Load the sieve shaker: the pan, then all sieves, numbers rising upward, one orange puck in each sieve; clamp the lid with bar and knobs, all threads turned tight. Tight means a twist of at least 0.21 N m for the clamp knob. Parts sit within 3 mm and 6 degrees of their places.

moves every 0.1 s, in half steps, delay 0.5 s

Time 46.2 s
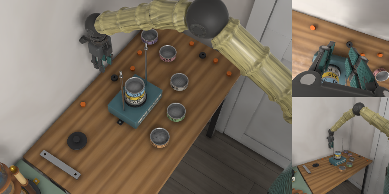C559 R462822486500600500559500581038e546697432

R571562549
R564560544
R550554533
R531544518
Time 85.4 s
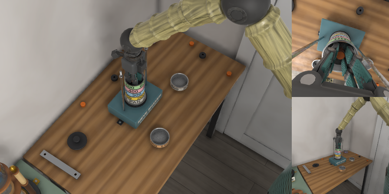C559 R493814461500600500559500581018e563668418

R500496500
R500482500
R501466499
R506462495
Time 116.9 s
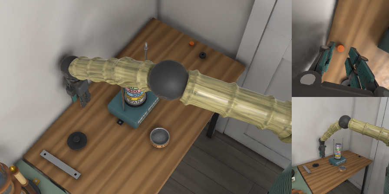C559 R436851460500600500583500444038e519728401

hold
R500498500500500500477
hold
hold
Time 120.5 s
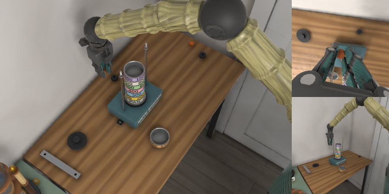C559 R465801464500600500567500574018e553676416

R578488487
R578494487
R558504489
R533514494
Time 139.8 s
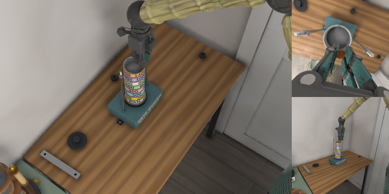C559 R496782460501600500559500581018e579654412

R500520500
hold
hold
R500500500
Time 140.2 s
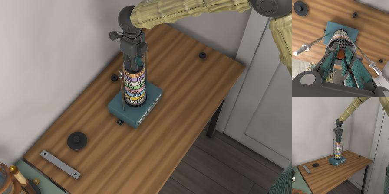C559 R493789460500600500559500581018e575658414

hold
hold
hold
R500500500500500500510
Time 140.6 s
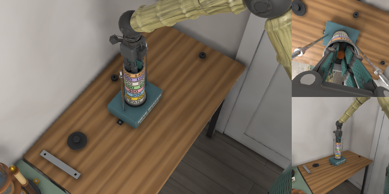C559 R493793460500600500559500581018e574658415

R500500500500500500506
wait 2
R500492497
R501480499
R500468500
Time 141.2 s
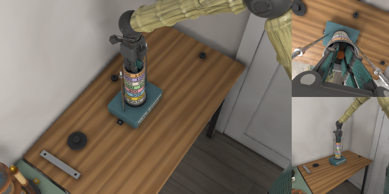C559 R493793460500600500559500581023e574658415

R496462501
R483466502500500500503
R459474506
R436482508500500500507
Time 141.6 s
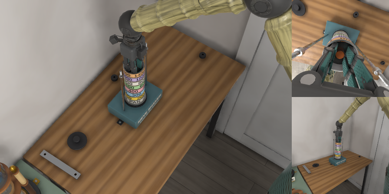C559 R493792460500600500559500581024e575658415

R422496502
R418510492500500500508
R420528479
R423542465501500501504
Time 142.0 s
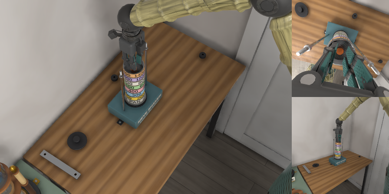C559 R490784461500600500559500581027e575657413

R431554453
R436560444
R442564442
R448570445
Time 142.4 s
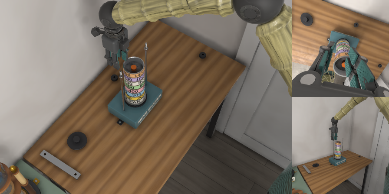C559 R474785460500600500559500581042e563666413

R451574445
R453576445
R458576446
R462578448
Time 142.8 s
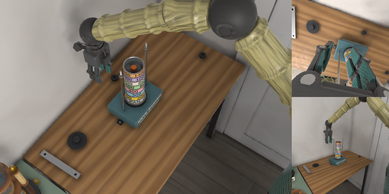C559 R460795452500600500559500581046e553673409

R460580447
R460582447
R460582447
R465580451
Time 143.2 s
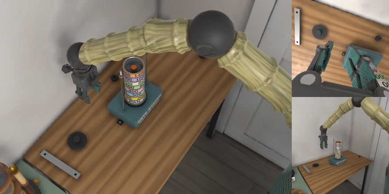C559 R448813438501600500559500581046e539687403

R469576455
R474568464
R482552475
R490532487
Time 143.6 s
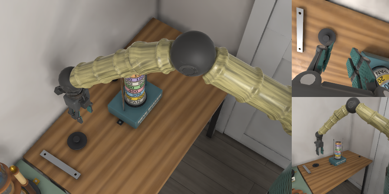C559 R440830427501600500559500581046e529701398

R497514494
hold
hold
hold
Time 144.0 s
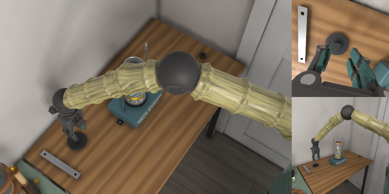C559 R433846418501600500559500581046e523713394

R500520500
R503540500500500500497
R503544500
R500530500
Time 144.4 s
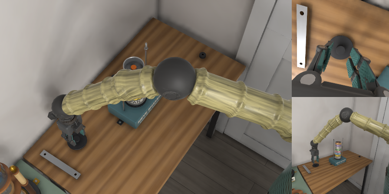C559 R433849417500600500559500581046e522714394

R500514500
hold
R500498500
R501500499500500500469
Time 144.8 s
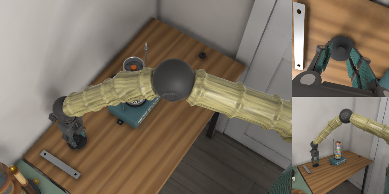C559 R433855417500600500559500581043e521718394

hold
hold
hold
R500496500
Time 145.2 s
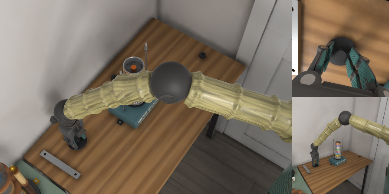C559 R433858417500600500559500581043e520720394

R503482503
R507464510
R515442522
R523426533
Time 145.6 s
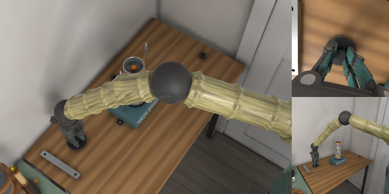C559 R433858417500600500559500581025e520720394

R530414543
R534412548
R535410549
R535410549
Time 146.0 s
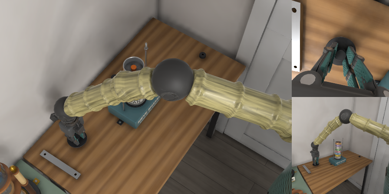C559 R434851419500600500559500581025e522714395

R535410549
R535412549
R538412549
R538412549
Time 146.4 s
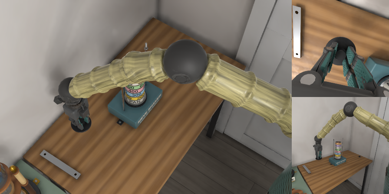C559 R441832429499600500559500581025e531699400

R541414549
R545416551
R550420549
R555424550
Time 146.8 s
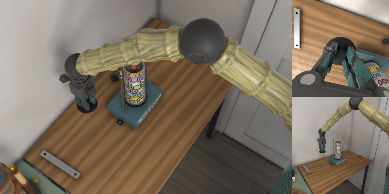C559 R449813440500600500559500581025e541685405

R561430550
R565438546
R571454535
R580470521
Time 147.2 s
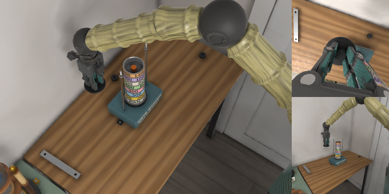C559 R459795451499600500559500581025e553674409

R585484505
R586492495
R570500492
R545504493
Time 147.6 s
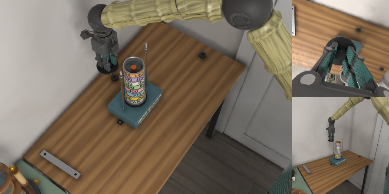C559 R471783460499600500559500581025e562666412

R520504495
hold
hold
R500510500
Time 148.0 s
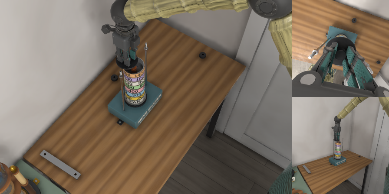C559 R490780461499600500559500581025e578655412

R500520500
R499522499
R499518499
R501512499
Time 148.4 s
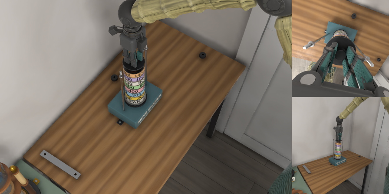C559 R493781460500600500559500581025e579654412

R501508499
hold
hold
R500500500
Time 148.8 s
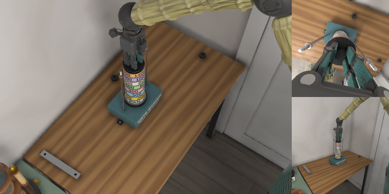C559 R493785460500600500559500581025e577655413

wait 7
R500500500500500500513
hold
hold
hold
R500496497
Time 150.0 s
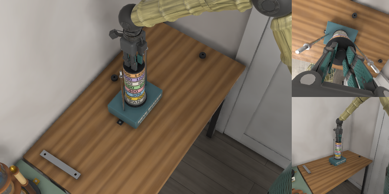C559 R493786460500600500559500581025e577656413

R500482497
R496470498
R486468502
R467472506500500500503
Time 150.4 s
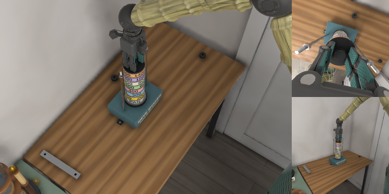C559 R493786461500600500559500581038e577656413

R440482510500500500503
R421492503500500500505
R414508491
R416522475500500500503
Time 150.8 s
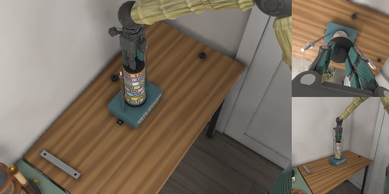C559 R492781461500600500559500581038e578655412

R422538458
R427550443
R434558433
R441562429501498501500
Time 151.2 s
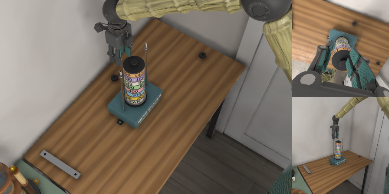C559 R476779461500600500559500581043e569661412

R448564428
R450564426
R450566426
R451568428499498501500
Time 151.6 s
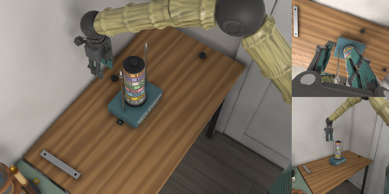C559 R462787452501600500559500581046e558668409

R451568428
R453568427
R451568428501498501500
R451568428
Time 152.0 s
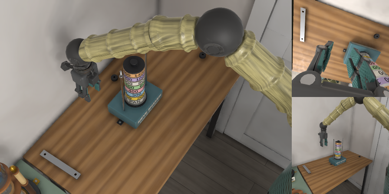C559 R449803434501600500558499581046e544680400

R452570429
R452570429
R452570429499498501500
R454570431
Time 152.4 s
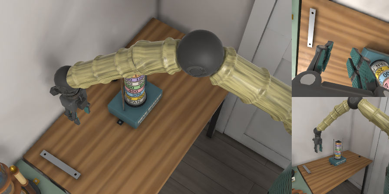C559 R439818418501600500557499582046e533691392

R456568437
R463564444e474566484
R474552461e482552504
R485538478e489536505
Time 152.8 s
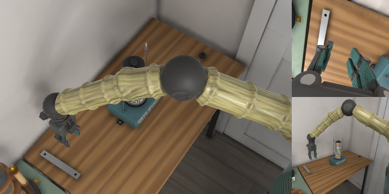C559 R428834403501600500556499583046e524706384

R493518493e496516501
R499504496e500502500
Re500498500
hold
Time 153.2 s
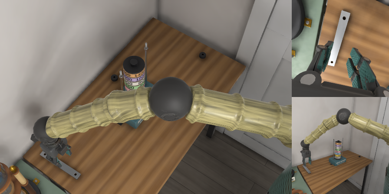C559 R420847391501600500556500583046e518721380

R500506500
R500528500500498500500
R501548501500498500497
R501552501
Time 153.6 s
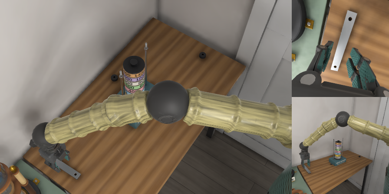C559 R420850390500600500556500583046e517723380

R501538501501500501464
R500518500
hold
R500500500500500500500
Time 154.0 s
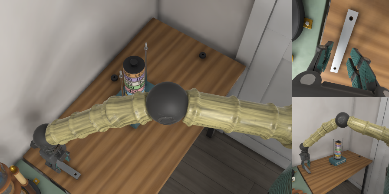C559 R420855390500600500555500583046e516727381

R501496501
R504482502
R511464506
R524442513
